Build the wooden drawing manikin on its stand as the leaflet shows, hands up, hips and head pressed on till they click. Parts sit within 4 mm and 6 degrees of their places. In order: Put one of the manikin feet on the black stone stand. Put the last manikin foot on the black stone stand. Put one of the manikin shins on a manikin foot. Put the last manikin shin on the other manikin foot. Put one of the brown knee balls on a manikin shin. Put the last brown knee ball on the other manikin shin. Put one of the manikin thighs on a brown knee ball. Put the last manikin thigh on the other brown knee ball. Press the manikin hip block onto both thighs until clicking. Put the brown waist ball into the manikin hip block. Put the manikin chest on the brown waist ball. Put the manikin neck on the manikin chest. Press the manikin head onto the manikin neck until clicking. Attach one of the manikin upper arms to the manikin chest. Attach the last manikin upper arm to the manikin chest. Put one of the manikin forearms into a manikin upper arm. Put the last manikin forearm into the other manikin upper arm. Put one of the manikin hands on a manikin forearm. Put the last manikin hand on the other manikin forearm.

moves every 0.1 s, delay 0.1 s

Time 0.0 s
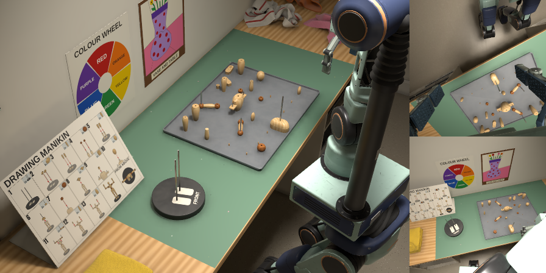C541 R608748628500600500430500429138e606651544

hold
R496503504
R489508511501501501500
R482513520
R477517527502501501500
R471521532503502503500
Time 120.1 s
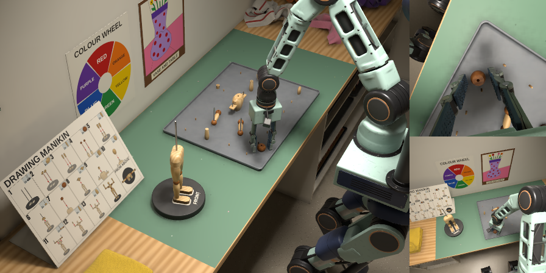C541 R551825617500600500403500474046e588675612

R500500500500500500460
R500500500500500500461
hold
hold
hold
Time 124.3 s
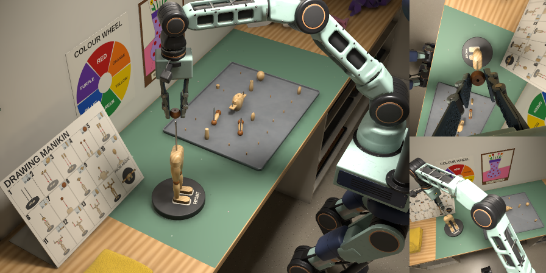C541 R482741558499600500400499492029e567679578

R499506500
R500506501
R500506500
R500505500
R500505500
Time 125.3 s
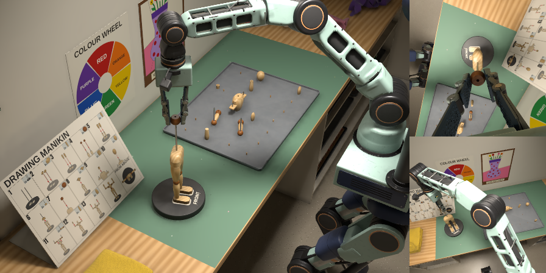C541 R482746558500600501400500492029e567679579

hold
R500508500e499502505
R500517500
R500526500
R500530501
R499533501
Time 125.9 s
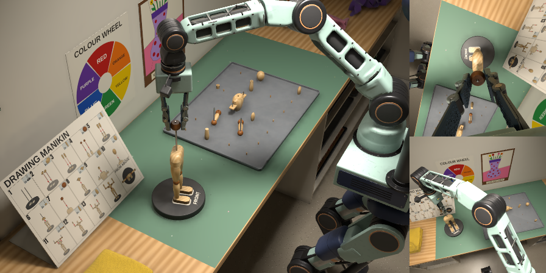C541 R482753558500600501400500492029e566680580

R499532501
R500529501
R500524501
R500517500
R500512500
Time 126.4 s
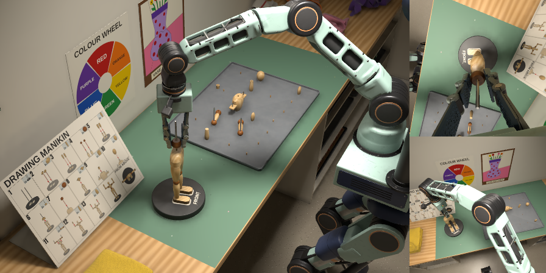C541 R482769558500600501400500492029e564683582

hold
R500502501
hold
hold
R499500500500500500513
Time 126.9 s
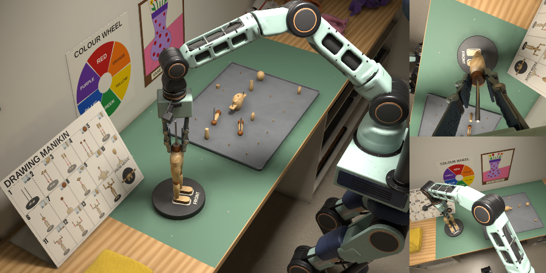C541 R482773558500600501400500492029e564683582

hold
R500500500
hold
hold
hold
R500489499
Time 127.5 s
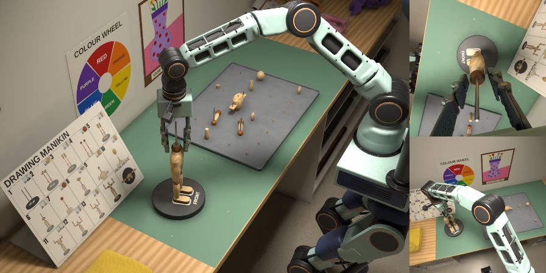C541 R482773558500600501400500492042e564683582

R501479501
R503479507
R507488515500501500500e509493509
R512500526500503500500e512492516
R516509536500504500500
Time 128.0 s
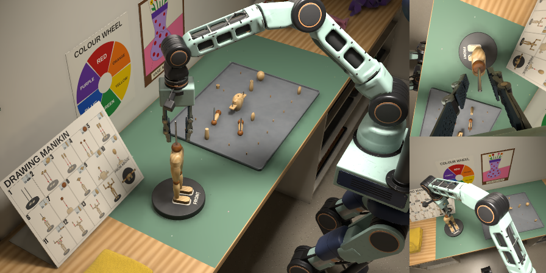C541 R484765562500600501400500493042e567680583

R521516545500505499500
R523518550500507499511
R525519554500508500500
R526519555500509500500
R525519554500510500500e516496523
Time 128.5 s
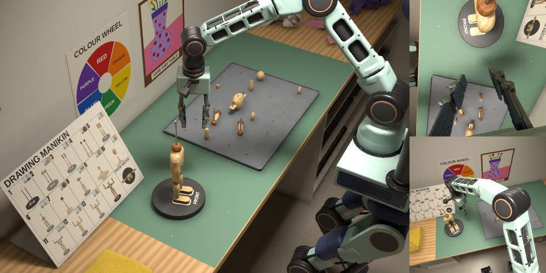C541 R495774589500600501400500506053e576675594

R525520555500510500500
R525520556500510500500
R525519555500510500500
R525519553500510500500
R526520555501511499500
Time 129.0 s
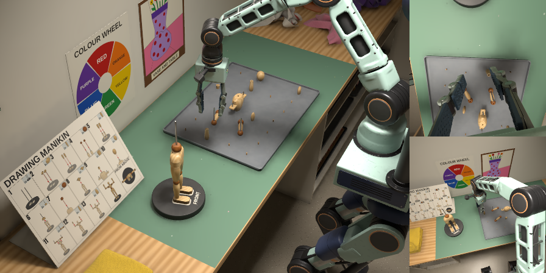C541 R508785619500600500403500525053e584674606

R525520554501511499500e509509523
R524519554500510500500
R525519555500509500500
R524519553501508500500
R523518550501507500500
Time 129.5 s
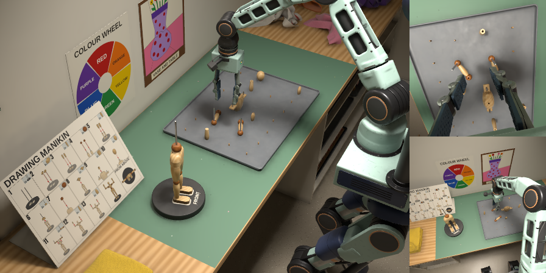C541 R522796650501600500409501542053e589679618

R522516546501506500500
R518514539501505500500
R514512532500504500500e507513517
R511509524e507510513
R509506518501501500500e504506508
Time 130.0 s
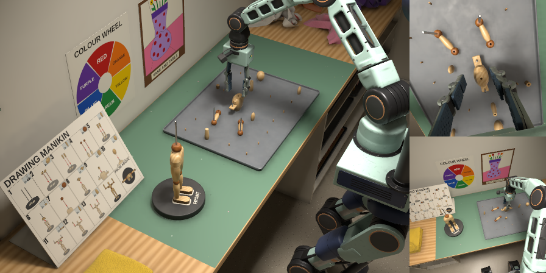C541 R531804672501600500414501551053e592687629

R504503509501501500500
hold
hold
hold
R499510499
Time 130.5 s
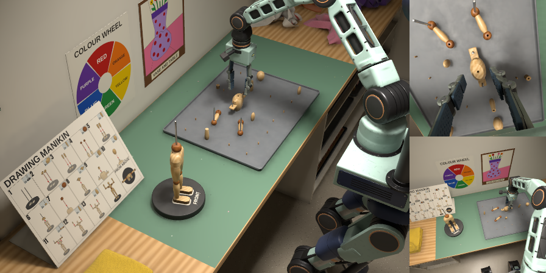C541 R533805675501600501415500552053e593689632

R499520499
R499526500500499500500
R499524500
R500519499
R500513500
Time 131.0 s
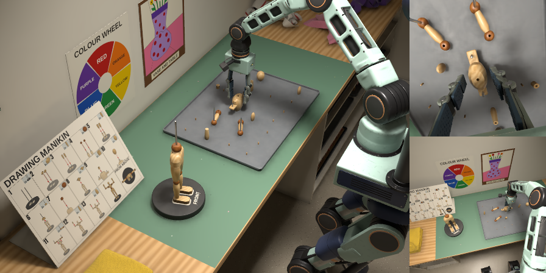C541 R532816675501600501414500551053e590694634

R500507500
hold
R500500500
R500500500500500500460
R500500500500500500460
R500500500500500500460
hold
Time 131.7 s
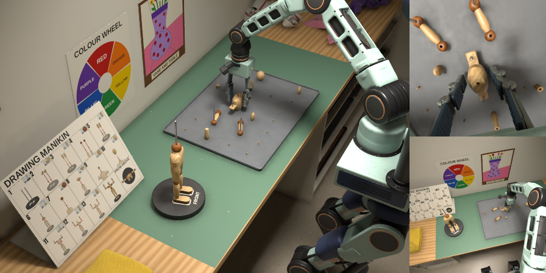C541 R532819675501600501414500551053e589695635

hold
hold
R500500500500500500460
R500500500500500500490
R500500500500500500490
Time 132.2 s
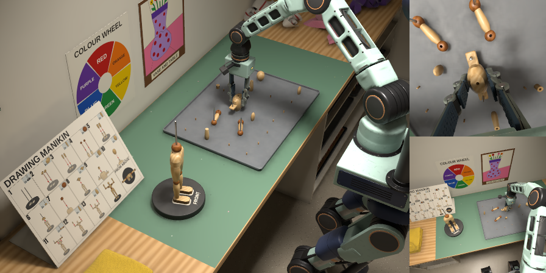C541 R532819675501600501414500551036e589695635

R500500500500500500490
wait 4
R500490500
R499480499
R496469492
R493464482500499500500e507478486
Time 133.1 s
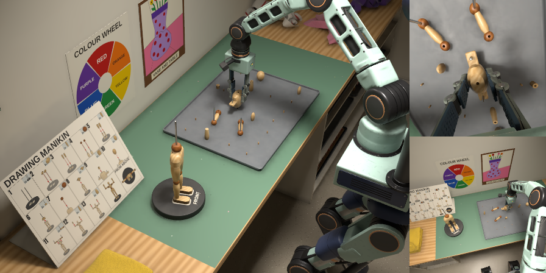C541 R532813674500600501414500551036e590693633

R486462469500497500500
R481463458499496500500
R477464452499496499500
R478466451500496499500
R478466451500496500500
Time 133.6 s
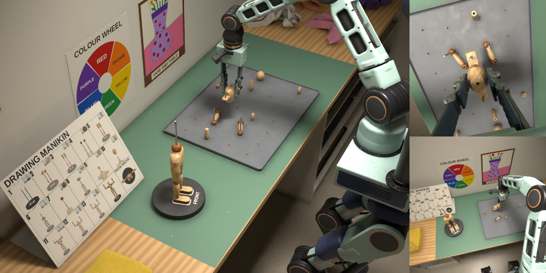C541 R523793654500600501411500546036e591679621

R477465450499496500500e498485476
R477466450499495499500e498488479
R477467451500495499500e496489479
R477466451500495500500
R477466451499495500500
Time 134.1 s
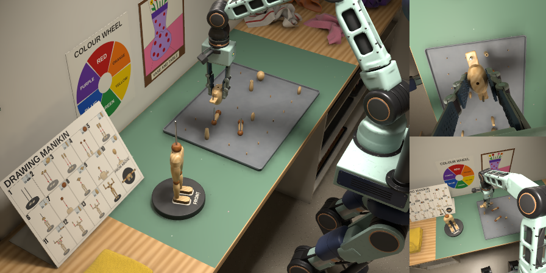C541 R511774626501600502408500538036e590671607

R477466451499494500500
R478466451500494500500
R478466450500495500500
R477466450500495500500
R477466451500495499500e483507485
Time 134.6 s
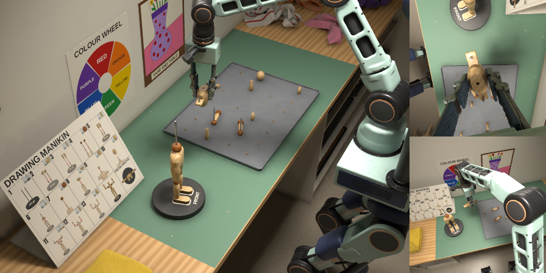C541 R500755599500600502404500529036e586668595

R477466451500496499500e481509485
R477467451499496500500e478511482
R478468453500496500500e477513479
R480471458500497500500
R482476462500497500500
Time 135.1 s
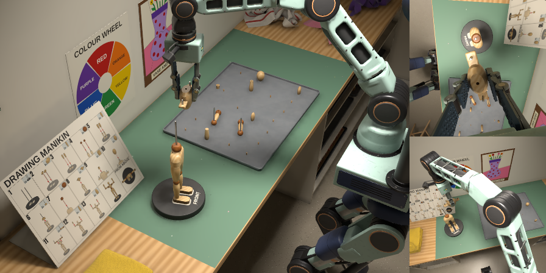C541 R488736572501600502402501521036e575673585

R485484468
R488492475500499501500
R492502485
R496510493
R499509498499499500500
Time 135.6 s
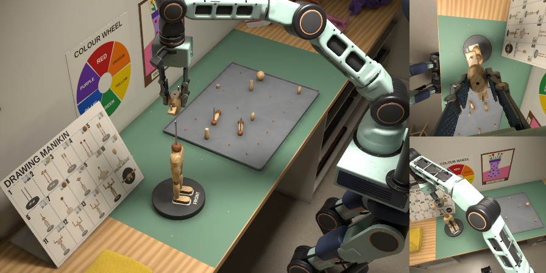C541 R482731558501600502402500518036e565680575

hold
R500500500500500500500
R500500500
hold
R500501501
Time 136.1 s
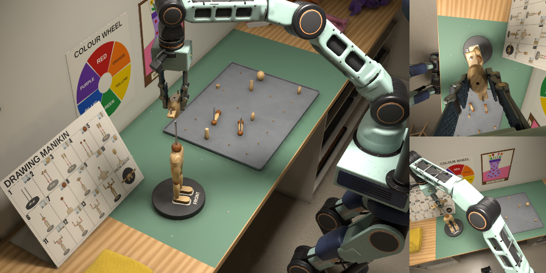C541 R482733558501600502402501518036e565680575

R500503500
R500505500
R500505500
R500505500
R500505500
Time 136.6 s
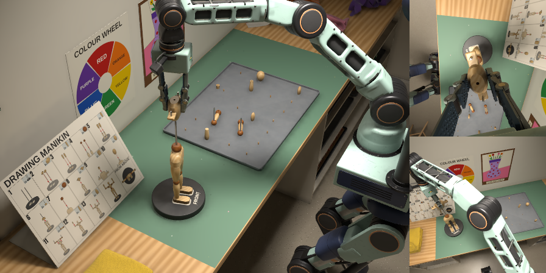C541 R482735558501600502402500518036e566680575

R500504500
R500504500
R500505500
R500505501
R500504501
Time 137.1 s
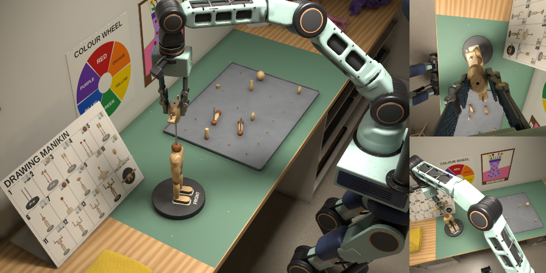C541 R482738558501600502402501518036e566680576

R500504500
R500505500
R500505500
hold
hold
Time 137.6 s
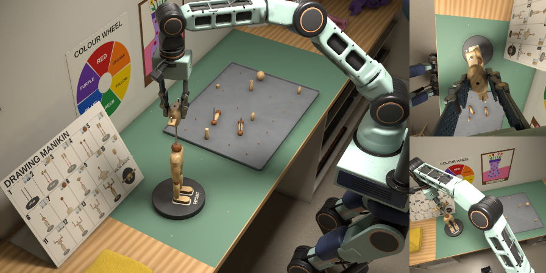C541 R482740558501600502402501518036e566680576

hold
R500509500
R500518500
R500527500
R500531500e499503507
R499531500e497504507
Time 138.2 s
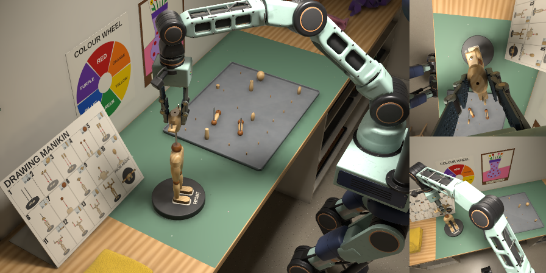C541 R482747558501600502402501518036e566680577

R499527500
R500520500
R500514500
R499506500
hold
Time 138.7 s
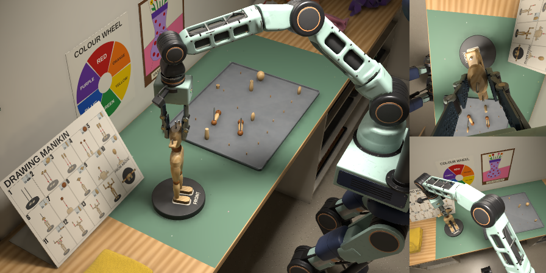C541 R482761558501600502402501518036e565681580

hold
R500501500501500500513
hold
hold
hold
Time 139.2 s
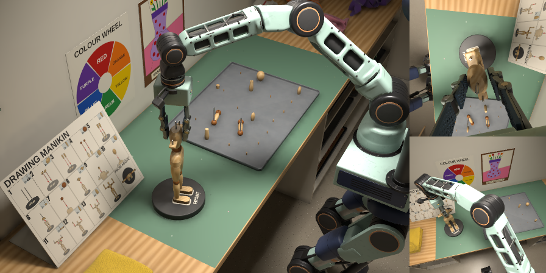C541 R481761558501600503402501518049e565681579

hold
hold
R500489500
R500478501
R501475504
R502480509500499500500
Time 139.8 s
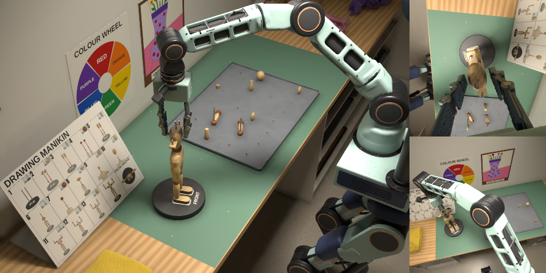C541 R482756558501600503402500518049e566681579

R504493520500498500500
R507506530501497500500
R510515542501495499500
R512519549502493499500e512496525
R513521554502492500500
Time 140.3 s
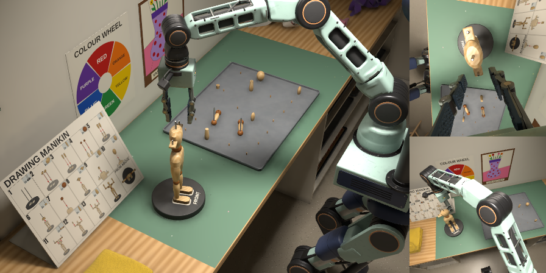C541 R484755571501600504401500512049e570677584

R513521555502491500480
R514521556503491500500
R514522557503490500500
R514522557504489500500
R513522557504488500500e510504524
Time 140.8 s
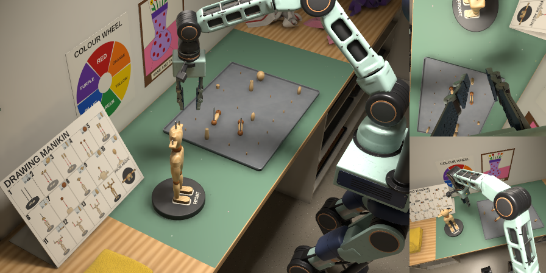C541 R491766602500600508400500495031e577676598

R513522555503488500500e510505526
R514522557503488501500e510505524
R514522557504487501500e511506523
R513522556504487501500e510509524
R513522556504488501500
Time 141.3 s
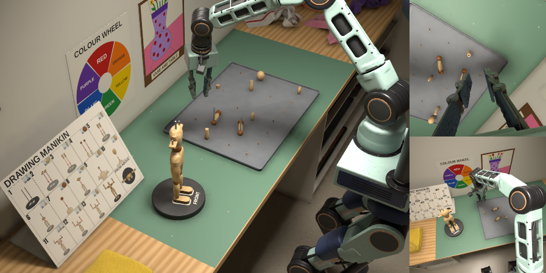C541 R498779633497599514404501472029e582679611

R513521556504488502500
R513521557503488502500
R513522556503488502500
R514523557503489502500e513520529
R514521557503489502500e513523530
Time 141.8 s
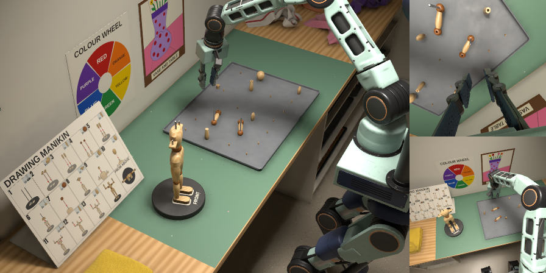C541 R505791664490598518413501450029e587686625

R513521557503490502500e512526528
R513522556503491502500
R512521551502492502500
R511519545502493502500
R508519537502495501500
